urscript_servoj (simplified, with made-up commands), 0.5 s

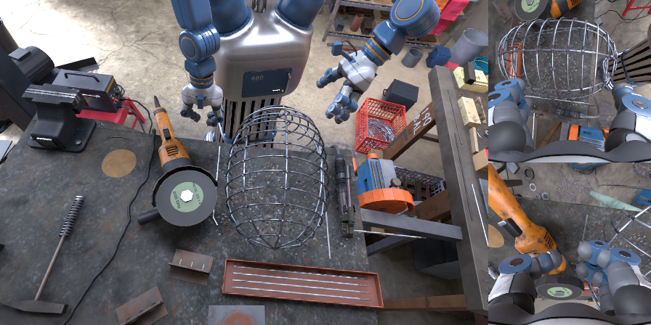R joints 1 26 -14 131 -57 16 -36, 387 -265 157, 17 -4 -99, 26 97 0, 17, tips 0 -21 108, 15 19 109, -15 20 109. L joints -11 30 -5 104 19 43 -22, 486 39 296, 7 -51 -85, -96 20 -20, 112, tips 0 68 116, 15 -66 117, -15 -66 117. Torso joints 336. Camera 876 -308 739, -47 18 -86, 23 97 8
right: servoj([0.0207, 0.4460, -0.2507, 2.2908, -0.9865, 0.2742, -0.6370])
right: rq_move(216)
right: set_thumb([0.000, -0.021, 0.108])
right: set_index([0.015, 0.019, 0.109])
right: set_middle([-0.015, 0.020, 0.109])
left: servoj([-0.1987, 0.5175, -0.0899, 1.8068, 0.3335, 0.7525, -0.3805])
left: rq_move(7)
left: set_thumb([0.000, 0.068, 0.116])
left: set_index([0.015, -0.066, 0.117])
left: set_middle([-0.015, -0.066, 0.117])
set_torso([0.336])

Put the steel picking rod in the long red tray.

right: servoj([0.0302, 0.4313, -0.2341, 2.2903, -0.9703, 0.2916, -0.6539])
right: set_middle([-0.015, 0.019, 0.109])
left: servoj([-0.2047, 0.5106, -0.0945, 1.8009, 0.3312, 0.7655, -0.3736])
left: rq_move(5)
left: set_index([0.015, -0.067, 0.118])
left: set_middle([-0.015, -0.067, 0.118])
set_torso([0.284])
